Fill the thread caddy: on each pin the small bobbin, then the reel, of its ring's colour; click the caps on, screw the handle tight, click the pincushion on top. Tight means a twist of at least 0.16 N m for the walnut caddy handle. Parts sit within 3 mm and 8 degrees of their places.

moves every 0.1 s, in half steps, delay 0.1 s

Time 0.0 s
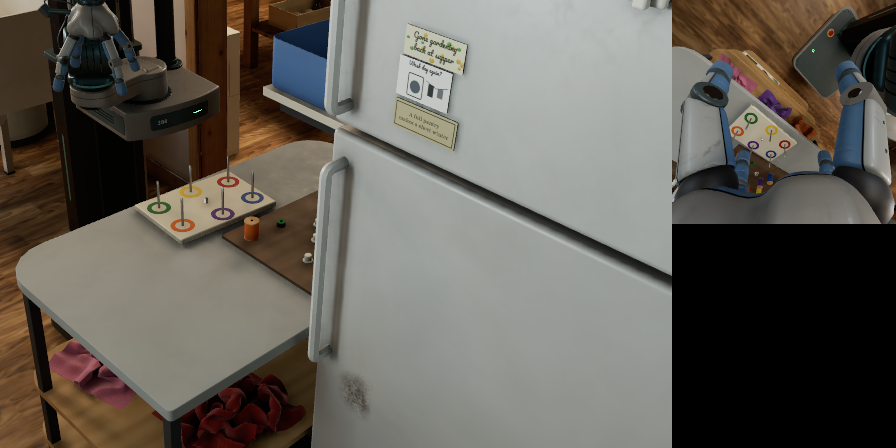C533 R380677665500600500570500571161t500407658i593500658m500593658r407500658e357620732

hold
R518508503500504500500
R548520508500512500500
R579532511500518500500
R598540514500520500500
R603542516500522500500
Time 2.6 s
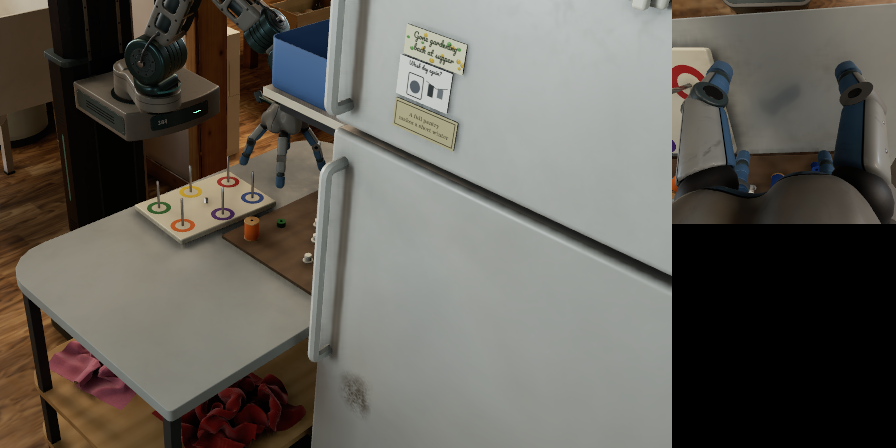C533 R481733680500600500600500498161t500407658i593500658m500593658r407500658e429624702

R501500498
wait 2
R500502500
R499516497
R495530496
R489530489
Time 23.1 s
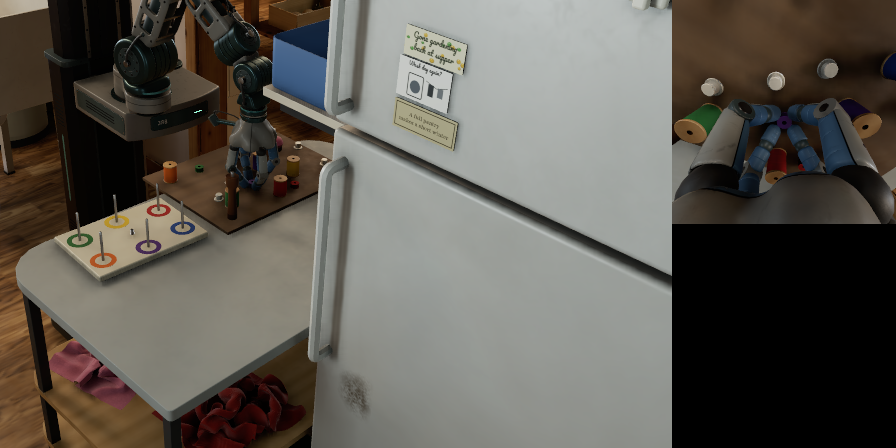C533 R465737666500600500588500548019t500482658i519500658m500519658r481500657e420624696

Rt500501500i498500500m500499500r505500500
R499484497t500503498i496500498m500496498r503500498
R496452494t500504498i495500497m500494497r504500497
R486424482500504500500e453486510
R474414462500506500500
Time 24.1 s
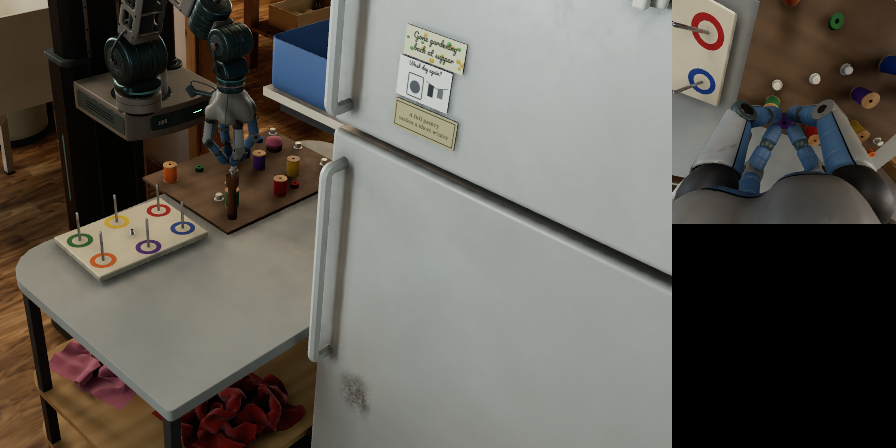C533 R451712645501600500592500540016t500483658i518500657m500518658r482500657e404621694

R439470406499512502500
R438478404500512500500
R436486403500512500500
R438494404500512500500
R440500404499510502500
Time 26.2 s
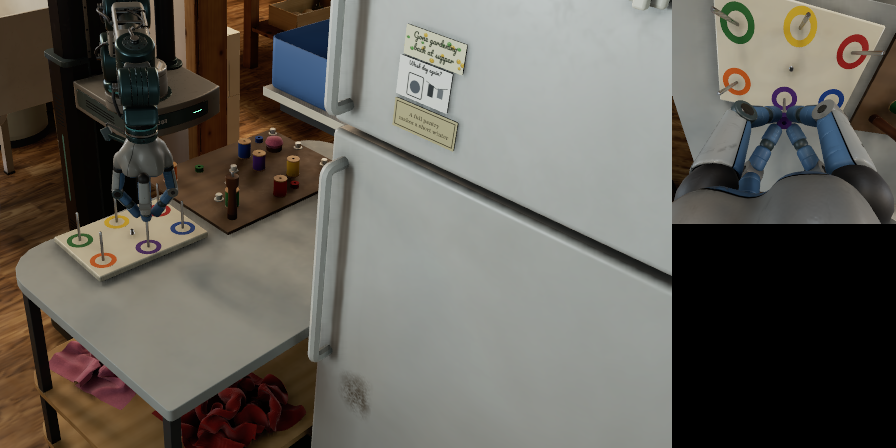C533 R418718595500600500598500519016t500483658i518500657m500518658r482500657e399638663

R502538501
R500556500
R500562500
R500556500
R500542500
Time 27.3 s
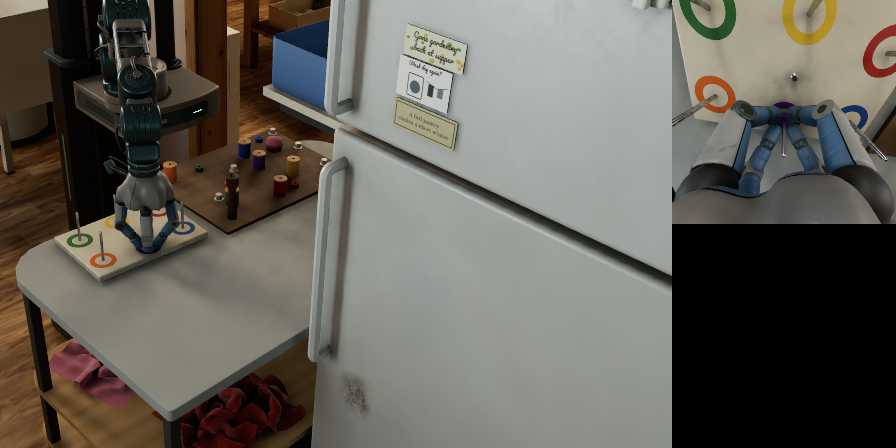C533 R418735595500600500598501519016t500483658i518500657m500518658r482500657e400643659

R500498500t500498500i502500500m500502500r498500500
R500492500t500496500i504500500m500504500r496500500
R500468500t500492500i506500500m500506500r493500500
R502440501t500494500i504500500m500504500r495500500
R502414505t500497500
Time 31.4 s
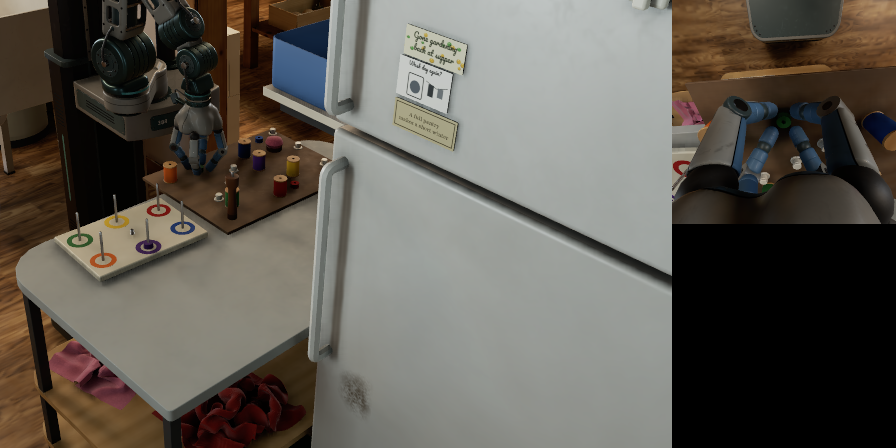C533 R431737681500600500600500495030t500475658i524500658m500524658r475500657e391618705

hold
Rt500506500i495500500m500494500r505500500
hold
Rt500506500i495500500m500494500r505500500
Rt500506500i495500500m500494500r505500500
Rt500502500i495500500m500499500r505500500
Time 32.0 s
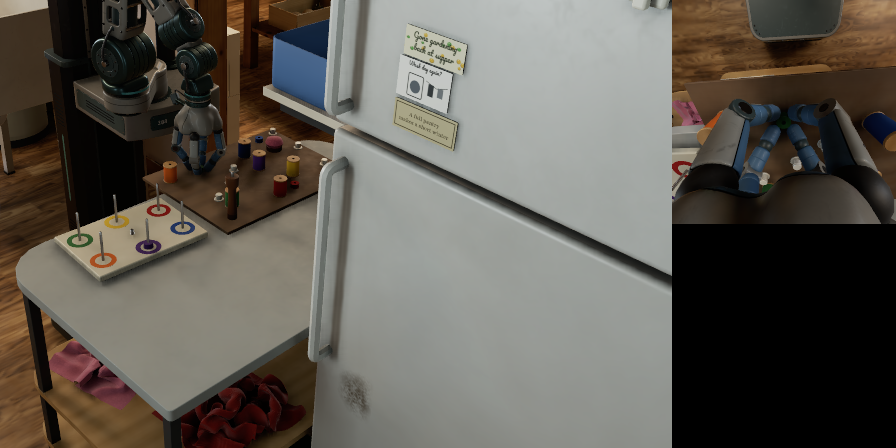C533 R431737681500600500600500495019t500481658i519500658m500519658r480500658e391618705

Rt500501499i495500500m500499499r505500500
Rt500505498i496500498m500494497r504500498
R500502500t500506497i495500497m500492496r505500497
Rm500492497
Rt500505498
R499484497
R496454494e455498511
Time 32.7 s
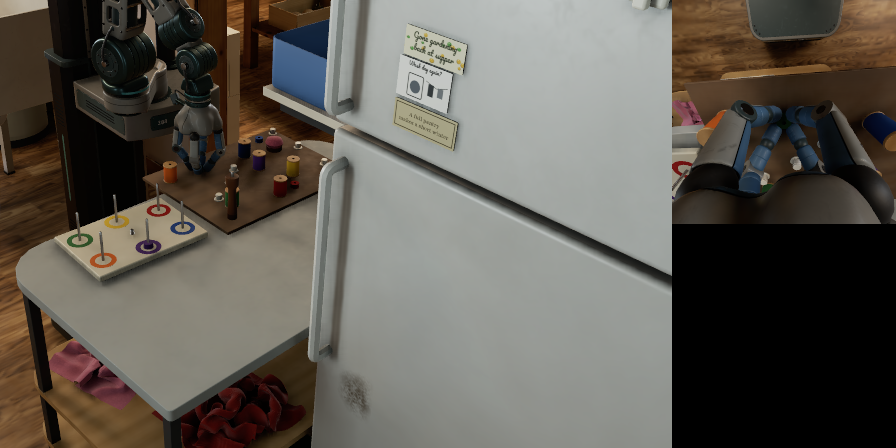C533 R431737681500600500600500495017t500483658i517500658m500518658r482500658e390618706

R490436481e440498511
R477436465e446500507
R468452443e463502501
R455468421
R446478407
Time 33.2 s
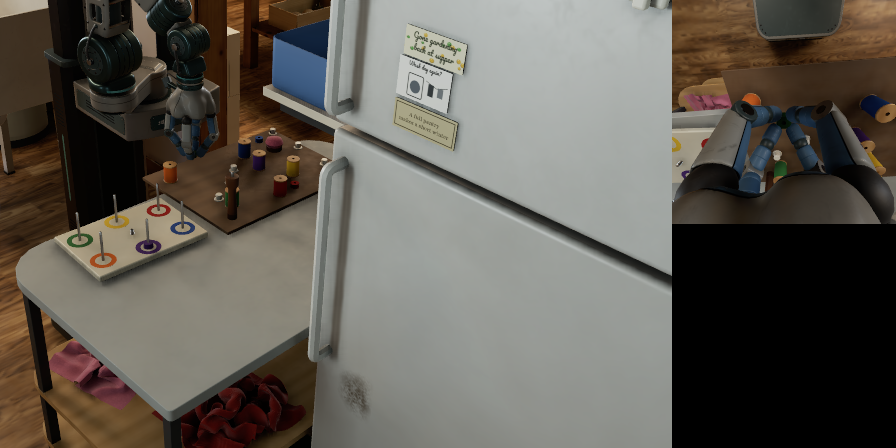C533 R426723671500600500600500495017t500483658i517500658m500518658r482500658e378618707

R443482401
R441482401
R441482401
R443484401
R443484401
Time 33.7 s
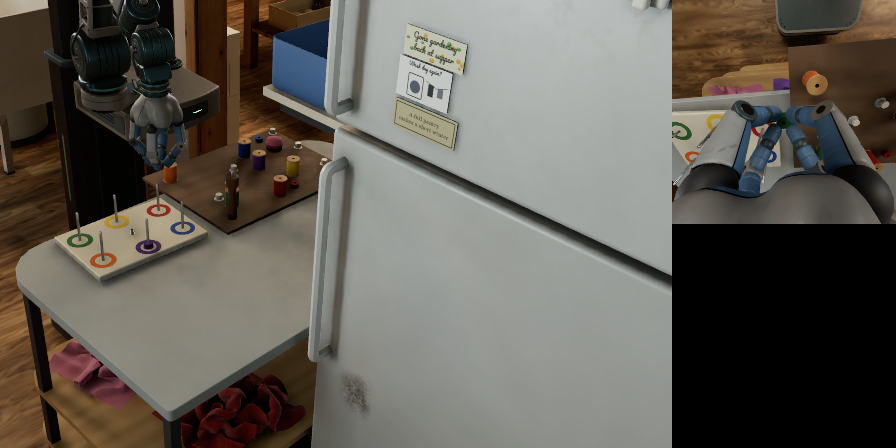C533 R411718645500600500600500495017t500483658i517500658m500518658r482500658e377619698

R443482401
R443482401
R443482401
R443484401
R445484404
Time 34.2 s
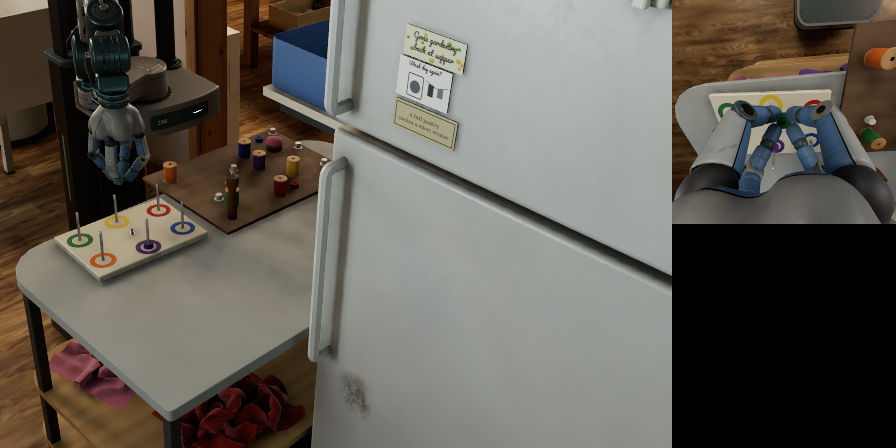C533 R396713619500600501600500495017t500483658i517500658m500518658r482500658e376625682

R447486409
R454492418
R463502435
R476512457
R489522479
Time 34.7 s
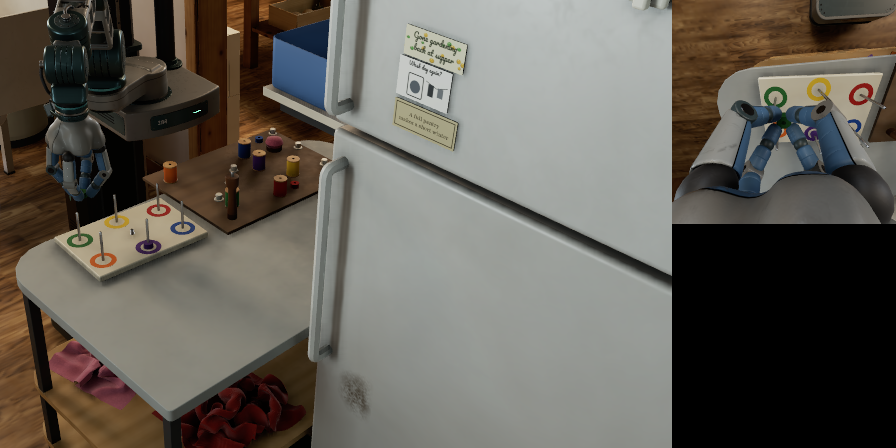C533 R383712599500600501600500495017t500483658i517500658m500518658r482500658e375634668

R498524493
hold
R501504503
hold
hold
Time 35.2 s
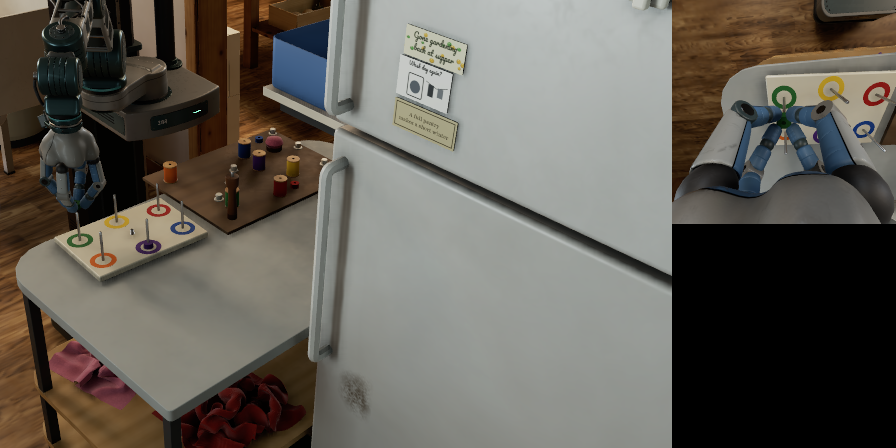C533 R383715597500600500600500495017t500483658i517500658m500518658r482500658e375635667

hold
R500510500
R500520500
R500524500e495508496
R500526500e496510494
R500538500e497512492
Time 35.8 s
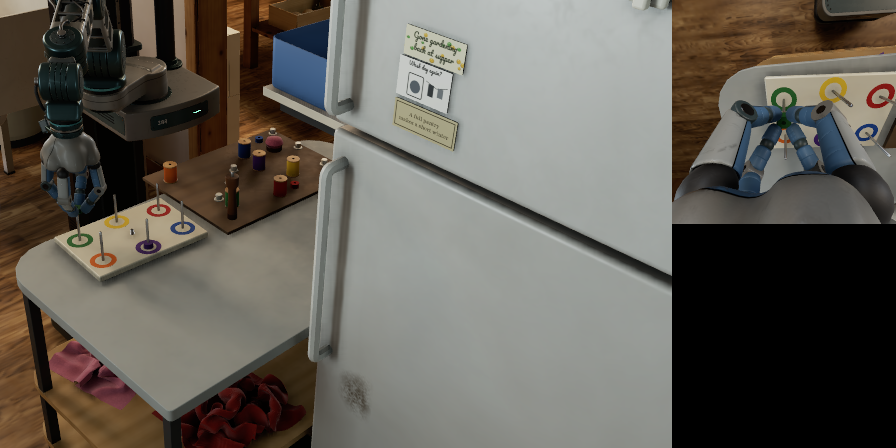C533 R383719597500600500600500495016t500483658i517500658m500518658r482500658e374636666

R502556501
R500562500
R500556500
R500542500
R500526500
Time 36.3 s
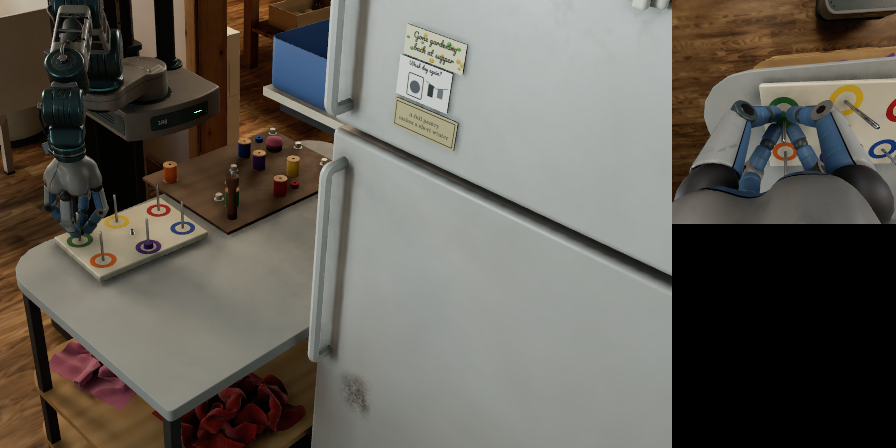C533 R383733597500600500600500495016t500482658i517500658m500518658r482500658e374640663

R500512500
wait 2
R500500500t500502499i497500499m500497499r503500499
Rt500499500i500500499m500501500r501500500
R500498500t500498500i502500500m500502500r498500500
R500492500t500496500i504500500m500504500r496500500
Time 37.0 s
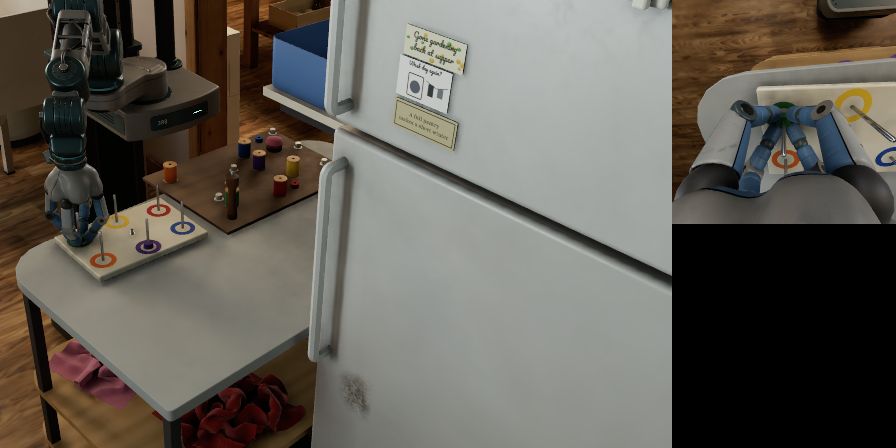C533 R383735597500600500600500495019t500481658i518500658m500519658r482500658e374640662

R500466500t500493499i507500500m500507499r492500499
R502436501m500505500r495500500
R511414506t500498500i503500500m500503500
R524406516
R545412528502498501500t500501500
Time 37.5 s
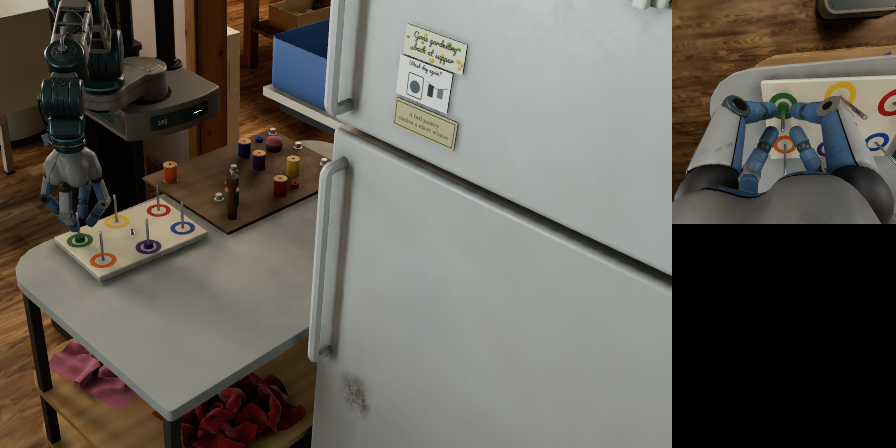C533 R384721598500600499600500495031t500475658i524500658m500525658r475500658e375634668

R562428541
R578450549502496501500m500500499r501500500
R586464554
R589474558500496500500e526478538
R591478560500496500500e524482537
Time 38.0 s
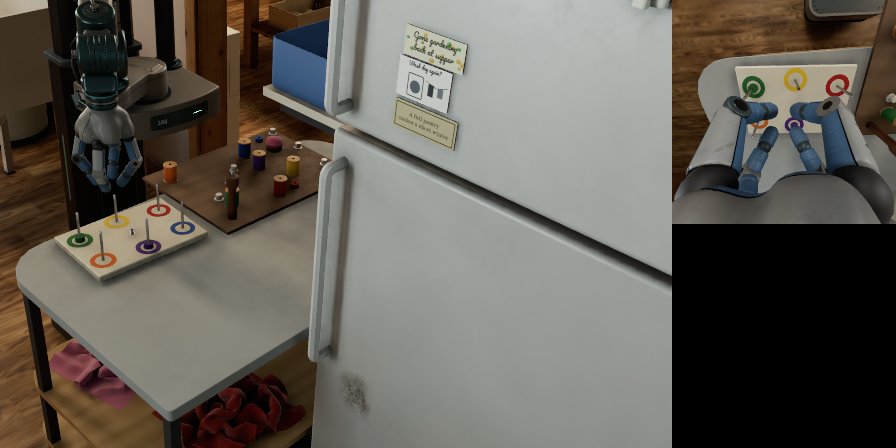C533 R402706610500600499600500497030t500476658i524500658m500524657r476500658e382627679

R589478559503496499500
R591480558503496499500
R591482558
R591486560500496500500
R593490559500494500500
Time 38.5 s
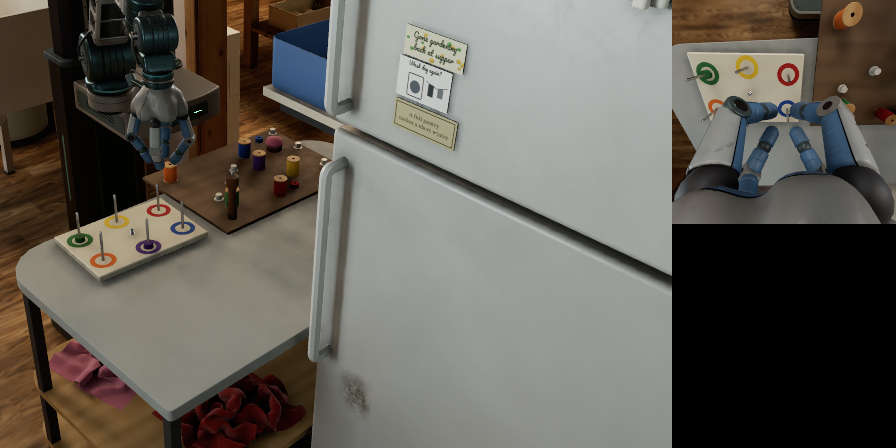C533 R426701625500600499600500500030t500476658i524500658m500524657r476500658e391623687

R593494559
R591496558503496499500
R591500560503496499500
R591506560500496500500
R591510560500496500500
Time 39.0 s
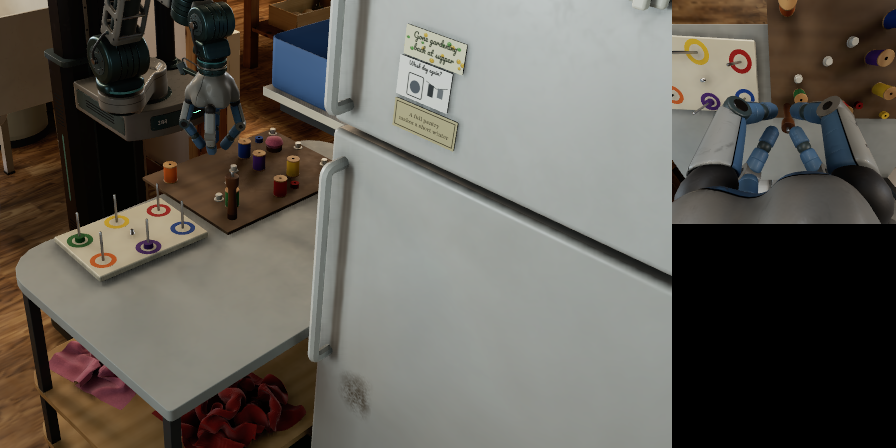C533 R450700641500600500600500504030t500476658i524500658m500524657r476500658e402622692

R591512560500496500500
R591516558501496498500
R591520558501496498500
R589524558501496498500e556516504
R589528558500496500500e560520506
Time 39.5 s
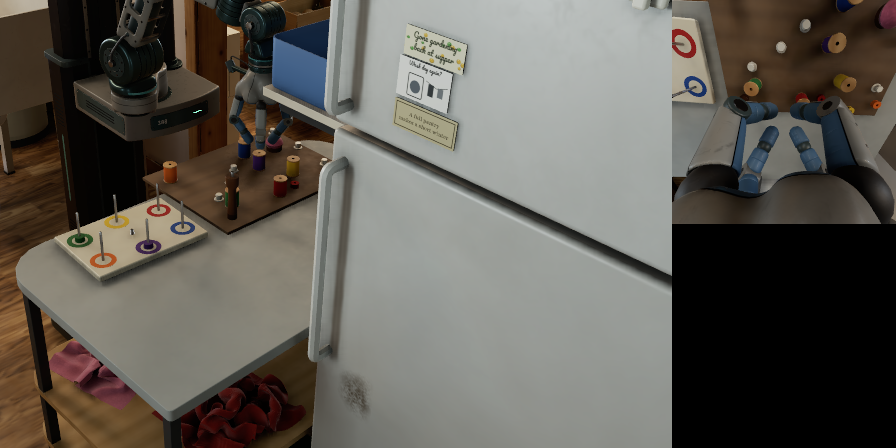C533 R474704657500600500600500508030t500476658i524500658m500525657r476500658e416625694

R588532557500496500500
R588536557501496498500
R584538555501496498500
R578538549
R573538545498496499500
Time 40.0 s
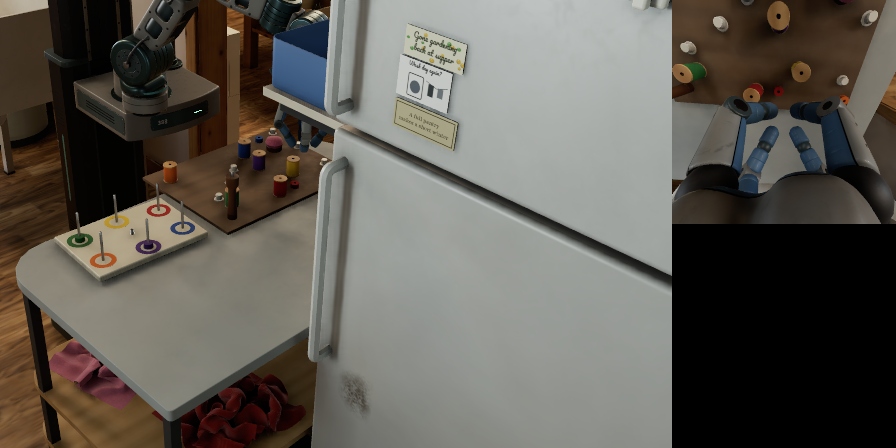C533 R497713671499600500599501511030t500476658i524500658m500525657r476500658e434631697

R560538540
R544538530501498498500
R526534516
R509530505
R499520502
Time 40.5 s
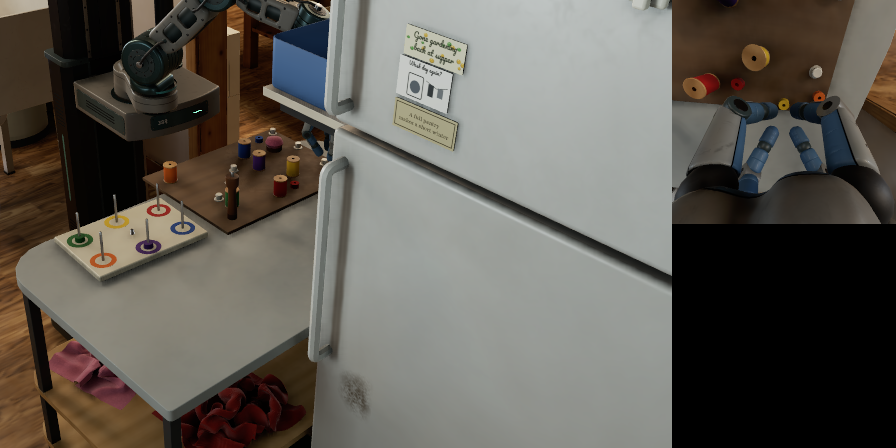C533 R509723679500600500599500513030t500476658i524500658m500525657r476500658e444636699

R498508499
hold
hold
R501520496498500499500
R502540494
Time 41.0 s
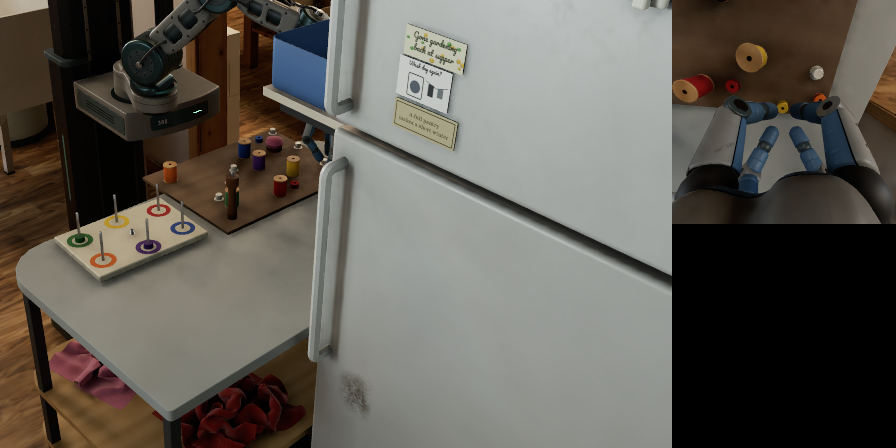C533 R509725679500600500599500513030t500476658i524500658m500525657r476500658e444636699

R501550496
R499548497
R498538499
R500526500
R500514500
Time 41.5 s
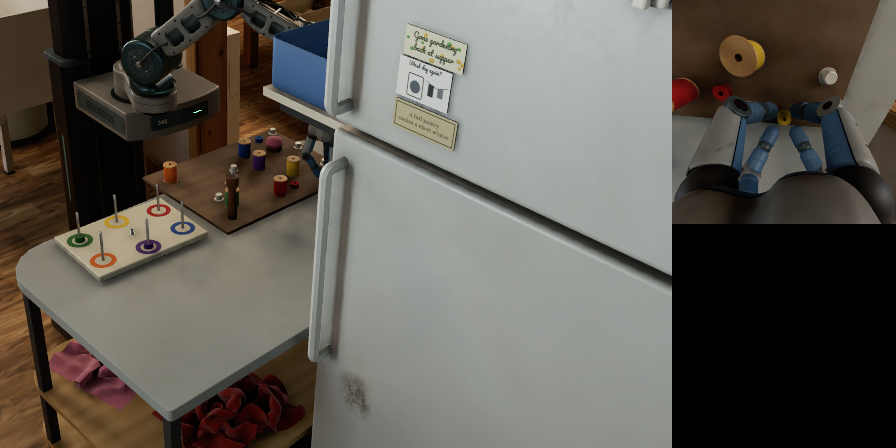C533 R509736678500600500599500513030t500476658i524500658m500525657r476500658e447640698

R500504500
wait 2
Rt500505500i495500500m500496501r506500500
hold
R500500500502500501500t500506500i495500500m500495500r506500500
Rt500506500i495500500m500494500r506500500
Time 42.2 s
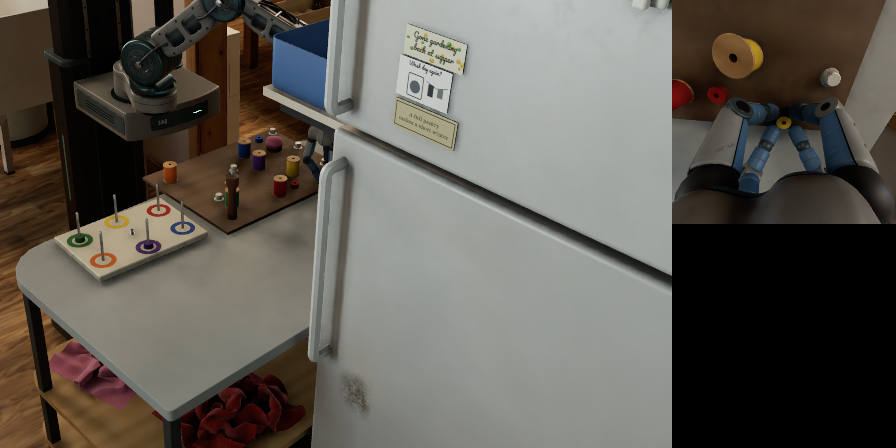C533 R509737678500600500599500513023t500480658i520500658m500522658r481500658e448640698

Rt500506500i495500500m500494500r506500500
Rt500501499i498500499m500498499r502500499
R498490499t500503498i494500497m500494497r506500497
R493472497r506500496
R473454486t500504498m500495497
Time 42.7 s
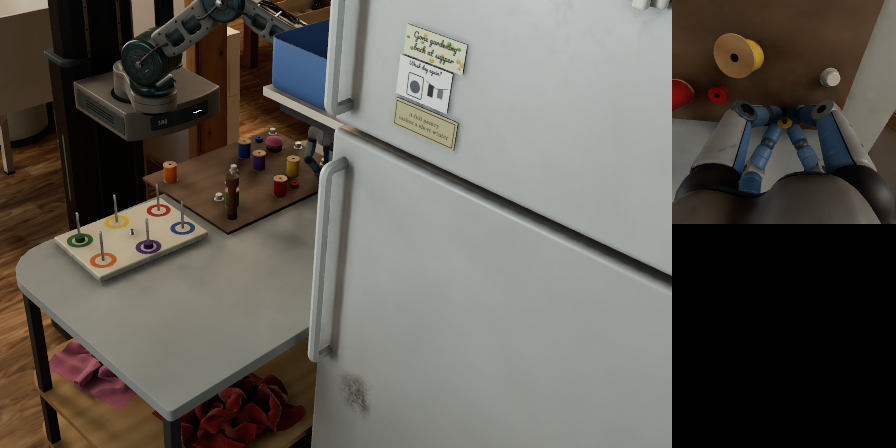C533 R509736678500600500599500513017t500483658i518500658m500519658r483500658e446639698

R447448471r505500497
R424450458
R413458452
R410464451e421474483
R408468450e423478483
